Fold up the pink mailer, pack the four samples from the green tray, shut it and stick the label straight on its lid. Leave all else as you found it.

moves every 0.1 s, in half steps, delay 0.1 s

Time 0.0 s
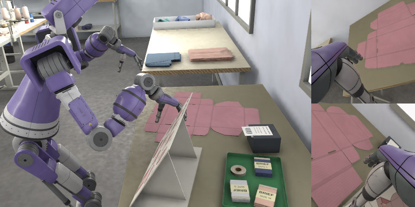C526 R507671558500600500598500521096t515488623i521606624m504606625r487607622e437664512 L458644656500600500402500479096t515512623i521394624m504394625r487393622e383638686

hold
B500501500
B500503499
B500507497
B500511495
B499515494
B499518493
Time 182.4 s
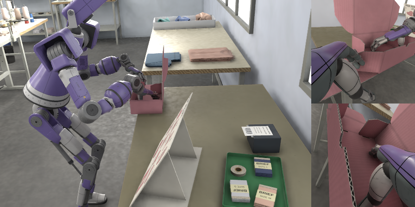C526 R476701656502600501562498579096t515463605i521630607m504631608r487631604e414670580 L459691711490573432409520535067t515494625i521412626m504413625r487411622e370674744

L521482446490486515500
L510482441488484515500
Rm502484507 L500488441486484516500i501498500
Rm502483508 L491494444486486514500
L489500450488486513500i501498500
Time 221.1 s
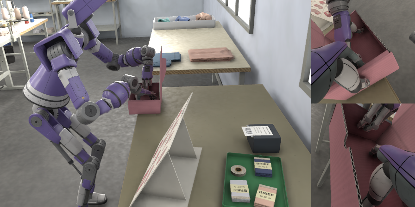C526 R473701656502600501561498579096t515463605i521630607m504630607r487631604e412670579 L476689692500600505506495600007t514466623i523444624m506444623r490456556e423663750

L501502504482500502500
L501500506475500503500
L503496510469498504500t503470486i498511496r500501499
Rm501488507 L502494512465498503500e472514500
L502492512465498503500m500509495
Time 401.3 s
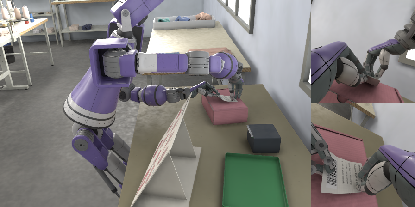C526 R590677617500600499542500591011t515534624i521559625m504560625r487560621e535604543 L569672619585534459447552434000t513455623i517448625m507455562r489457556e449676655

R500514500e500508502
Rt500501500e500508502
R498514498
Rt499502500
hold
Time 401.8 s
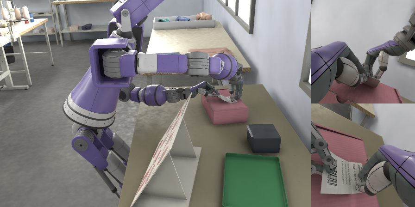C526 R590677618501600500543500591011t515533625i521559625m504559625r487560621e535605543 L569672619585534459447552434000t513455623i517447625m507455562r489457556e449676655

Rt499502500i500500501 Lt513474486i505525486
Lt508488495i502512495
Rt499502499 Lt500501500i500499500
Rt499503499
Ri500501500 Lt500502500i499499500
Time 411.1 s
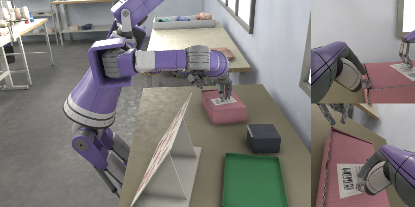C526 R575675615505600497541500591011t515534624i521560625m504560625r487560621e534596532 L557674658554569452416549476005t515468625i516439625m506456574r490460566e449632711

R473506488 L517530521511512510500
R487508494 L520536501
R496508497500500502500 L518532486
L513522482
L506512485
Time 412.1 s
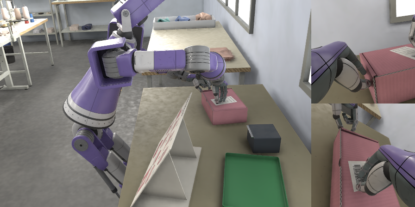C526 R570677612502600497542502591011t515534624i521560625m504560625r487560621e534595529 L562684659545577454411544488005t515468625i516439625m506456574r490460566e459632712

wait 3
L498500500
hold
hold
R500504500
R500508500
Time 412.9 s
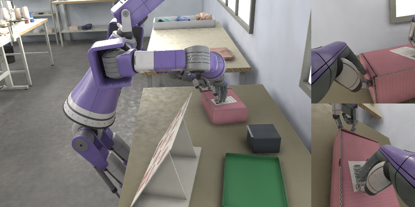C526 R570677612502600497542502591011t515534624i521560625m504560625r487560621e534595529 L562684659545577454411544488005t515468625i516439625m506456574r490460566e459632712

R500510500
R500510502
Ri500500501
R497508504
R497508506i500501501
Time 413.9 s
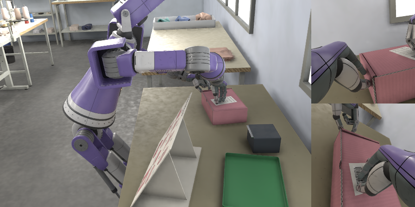C526 R569678614503600497542502591011t513532625i521557625m504559625r487560621e534596531 L562684659545577454411544488005t515468625i516439625m506456574r490460566e459632712

R499510506
Rt502503500i500507502
hold
Ri500507502
Rt503503499i501508501
R500510502t503503499
Ri501508502
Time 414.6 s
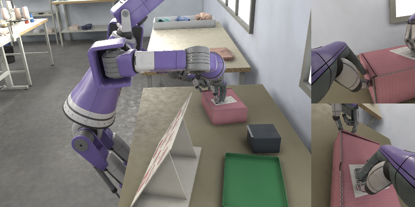C526 R569678615503600497542501591010t514534625i521558625m504560625r487560621e534597532 L562684659545577454411544488005t515468625i516439625m506456574r490460566e459632712

R500504502
R500496502
R503490510t499499500i500507502
R506488519m500500499
R510488530t498498500i499497499m500499499e504494531
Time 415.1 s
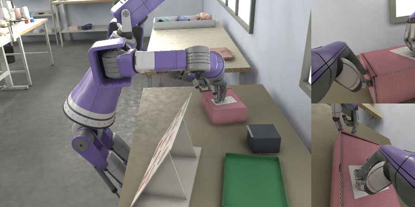C526 R569677616502600497542502591012t517536624i522565627m504561626r487560621e534596532 L562684659545577454411544488005t515468625i516439625m506456574r490460566e459632712

R513492536i500494498
R512496532
R509498523
R504498513
hold
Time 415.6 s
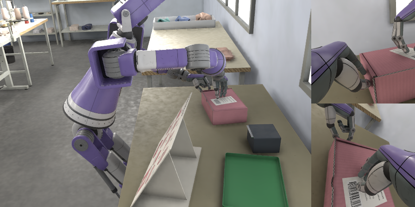C526 R572675624502600497542502591011t515534624i521560625m504560625r487560621e535597540 L562684659545577454411544488005t515468625i516439625m506456574r490460566e459632712

L500500500
hold
Rt500491500i499491498m500492498r501492499
Rt500477501i499487495m501487494r501487494
Rt501469501i500487494m501488493r501488494
Rt502471500i500488494m501488492r501488493
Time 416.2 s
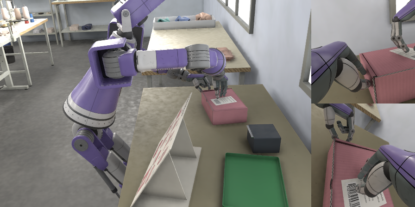C526 R572675624502600497542502591012t515526625i521552623m504553623r488553620e535597540 L562684659545577454411544488005t515468625i516439625m506456574r490460566e459632712

Rt503474498i499491495m500489492r502489493
Rt503480497i499493495m500489492r502489492
Rt502483496m500490491r502490492
Rt500485495i500497497m501491491r502491491
Rt499484493i500498497m501494492r501491491
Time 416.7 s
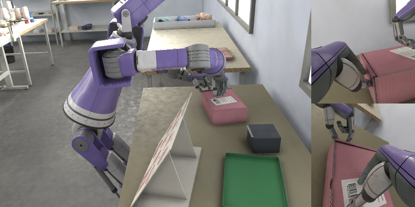C526 R572675624502600497542502591036t518486623i520538614m505535610r490536608e535597540 L562684659545577454411544488005t515468625i516439625m506456574r490460566e459632712

Rt499487493i500498497m500496493r501493491
Rt499489494i500498497m500498495r500496493
Ri499498496m500499495r500498495
Rm500499496r500499495
R500502500i499498497m500500496r500499495
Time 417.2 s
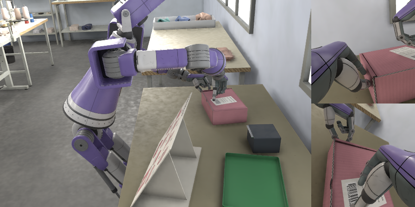C526 R572675624502600497542502591046t517470615i520535609m506529599r492526595e535597540 L562684659545577454411544488005t515468625i516439625m506456574r490460566e459632712

R504504503i500499496m500500496r500500496
R505506507502500500500i500499496m500500496r500500496 L500500498
R509510511i500499497m500500496r500500496 L499500496
R512514514504500503500i500498496m500500496r500500496 L499500494
R512516514504500503500i500498496m500501496r500500496
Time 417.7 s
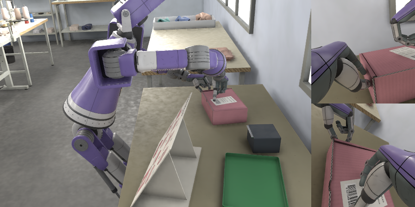C526 R574676626502600498542501591046t517470615i519532604m506528593r492525588e535599541 L562684658545577454411544488005t515468625i516439625m506456574r490460566e459632712

R512516514504500501500i500499496m500501496r500501496
R511512512504500501500i500499496m500501496r500501496 L500500500
R509508509i500500496m500501496r500501496 Lt500500499
R505504505502500500500i500500496m500501496r500501496
Ri500500496m500501496r500501496
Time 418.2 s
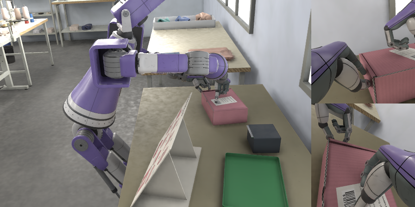C526 R576679629501600501542499591045t517470615i519530597m506530586r492526582e535605544 L562684658545577454411544488005t515468625i516439625m506456574r490460566e459632712

Ri500499496m500501496r500501496
Ri500500496m500501496r500501496
Ri500500496m500501496r500501496
R500502500i500500496m500502496r500502496
R500506500i500500496m500502496r500502496
R500510500i500500496m500502497r500502497
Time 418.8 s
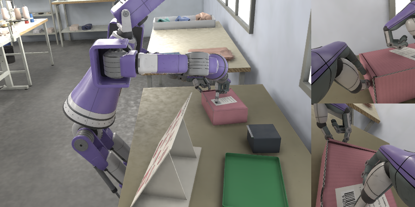C526 R577680629501600502542498591046t517470615i519530589m506532577r491529573e535605545 L562684658545577454411544488005t515468624i516439625m506456574r490460566e459632712

R500510500i500500496m500502497r499502497
R500510502t500498499i500501497m500502497r499502497
R500508502i500501496m500502497r499502497
R499506504t500498499
R499506508t502498498i500501496
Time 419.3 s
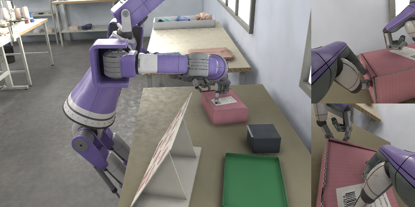C526 R577681629500600501542499591049t517469614i519531582m506535572r490532568e535606545 L562684658545577454411544488005t515468624i516439625m506456574r490460566e459632712

R499506510t504498498i500501496r500500499
R499506510t507499499
R499504508t504502501i500501496 Lt500500501
R499502510t496505503i501501496 Lt501500500
R499504510t496506504i501502496 Lt501495499i500505499m500500499r500500499
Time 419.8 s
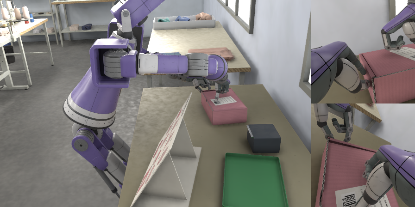C526 R576681631500600501542499591052t519467612i519533577m506536572r490532567e535607547 L562684658545577454411544488005t514468624i516439625m506456574r490460566e459632712

R499504508t499507505i501502497 Li501506499m500500497r500500497
R499506506t501507504i500502497
Rt499507504 Lm500500497r500500497
Rt498507504 Lt501500500i500501499m500500497r500500497
Rt501506504 Lt500504502i499496501m500500502r500500503
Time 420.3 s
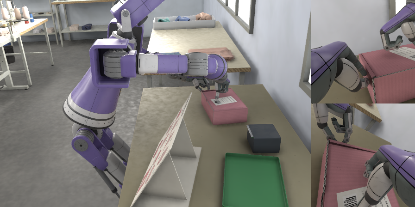C526 R576681632500600500542500591051t515470614i520535572m506536572r490532567e535607548 L562684658545577454411544488000t515463623i516443625m506456571r490459562e459632712

Rt501506504 Li499495501m500500502
Rt499505503 Lt500505502i499494502
Rt497505502 Lt501504501i499496501m500500502
R501508504
R501510504t500505503 Lt502504500m500500502
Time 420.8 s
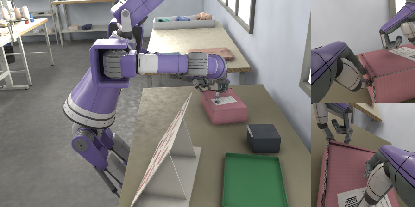C526 R576681632500600500542500591051t514470614i520535572m506536572r490532567e535607548 L562684658545577454411544488004t514467625i515438626m506456573r490460566e459632712

R499514504t504506504
R499518506t505507504
R499520506t503508505 Lt502502500
R499520508t503509505 Li500500499
R499518510t504510506e499508506 Lt503501500i500501499
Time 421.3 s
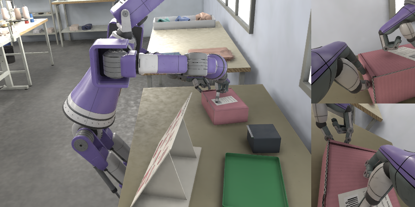C526 R576682633500600499542501591051t512470614i520535572m506536572r490532567e535607549 L562684658545577454411544488007t514469624i515437626m506456574r490460566e459632712

R500518512t502510506 Lt503500501
R500518514t503511506 Li500501500
R500516514t501511506 Li500501500
R502516516t499512506 Lt504499500
R502518516t498513506 Li500502500
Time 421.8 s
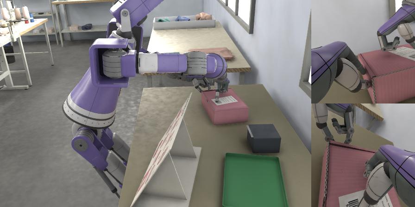C526 R576682634499600498542502591051t510470614i520535572m506536572r490532567e534607552 L562684658545577454411544488007t514468625i515438625m506456574r490460566e459632712

R502518516t501513506
R502518514t506512507
R502516516t508512507e497528496 Lt504499500
R500516516t508513508e497532494
R500516514t506514507e497528494 Li500503499
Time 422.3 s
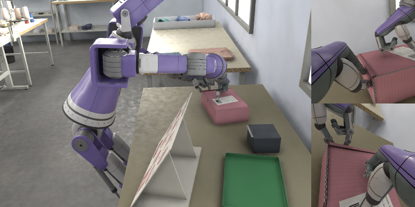C526 R577682636500600497542503591052t507469613i520535572m506536572r490532567e534608554 L562684658545577454411544488006t514468624i515438626m506456574r490460566e459632712

Rt505514508e497524494
Rt502515507
Rt502516507
Rt504516508 Lt504498500
Rt509515508
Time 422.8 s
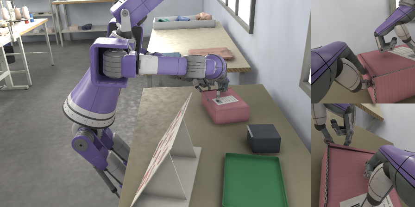C526 R576682636500600497542503591050t506471614i520535572m506536572r490532567e534611553 L562684659545577454411544487006t515468624i515438626m506456574r490460566e459632712

Rt510516509 Li501504499
R499514508t508516509
R499510506t506516508 Lt505498500
R500502502t504516508 Li501505499
R501494496t502516507
R500486486508498497500t502518508
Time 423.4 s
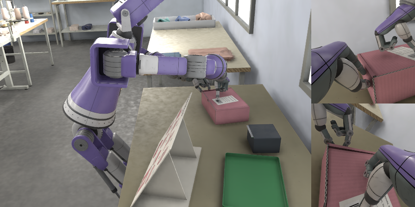C526 R576681636500600498542502591047t507473616i520535572m506536572r490532567e534610552 L562684659545577454411544488005t515468625i516440625m506456574r490460566e459631712

R498480471506496499500t504515506
R492478453504490501500t506505503 Li500499500
R489480434502486500500t503492497 Lt501499499i499497500
R487484418500480500500t504485494e495492415 Li499497501
R484488409500478500500t504485493e490496412 Lt499500500
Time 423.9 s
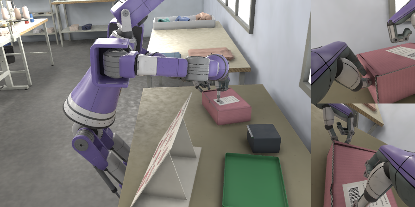C526 R575676624501600501534499594038t512483621i520535572m506536572r490532567e535608540 L562684658545576453411544488003t519466624i516441625m506456574r490460566e459632712

R483492415500478502500t504489494e486502423 Lt498501500
R486494425498480502500 Lt497501500
R489496448498486502500 Lt497501500
R492498467500492502500t500499500
R496500483500496502500
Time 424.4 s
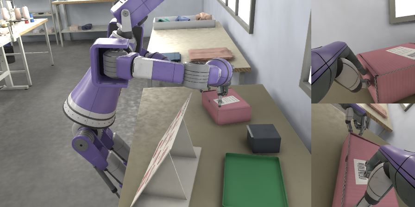C526 R571674606500600500518500598051t517469614i520535572m506536572r490532567e531608521 L562684658545577454411544488004t515467624i515439626m506456574r490460566e459632712

hold
hold
hold
R500500500
Rt499503502i500502497m500501495r500501495
Rt499514507
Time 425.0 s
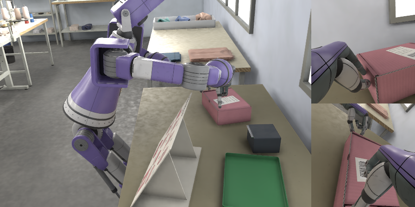C526 R571674604500600500517500599051t517469614i520535572m506536572r490532567e531608519 L562684658545577454411544488005t515467624i515439626m506456574r490460566e459632712

Rt498520509i500502497m500502496r500502495
Rt497521507i500502497m500502497r500503497
Rt497531506i500502497m500503497r500503497
Rt497532504i500502497r500503498
Rt499531503i501502498
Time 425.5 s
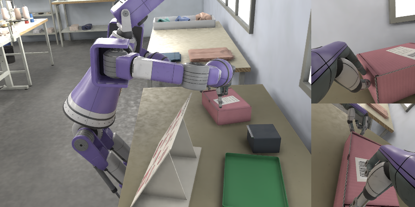C526 R571674604500600500517500598029t513495624i520539567m506539565r490536560e531608519 L562684658545577454411544488005t515467624i515439626m506456574r490460566e459632712

Rt502529500i501503498
Rt504528497
Rt504522496i500501499
Rt503515496
Rt502511496
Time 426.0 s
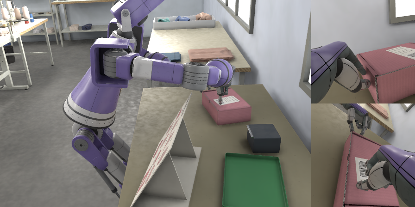C526 R571674604500600500517500598000t515541625i521542564m506540564r490538559e531608519 L562684658545577454411544488005t515467624i515439626m506456574r490460566e459632712

Rt502508496
Rt502506496e502486502
Rt502505497e505464507
Rt501505497e508448515
Rt501505497e506448517
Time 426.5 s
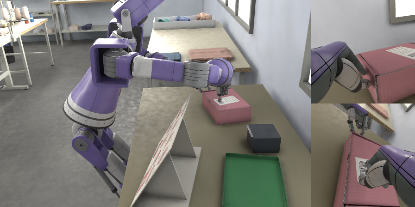C526 R571674604500600500517500599000t517552620i521542563m506540564r490538559e531605520 L562684658545577454411544488005t515467624i515439626m506456574r490460566e459632712

Re505452521
Re503456521
Rt501504497e503460523
hold
Re501484510
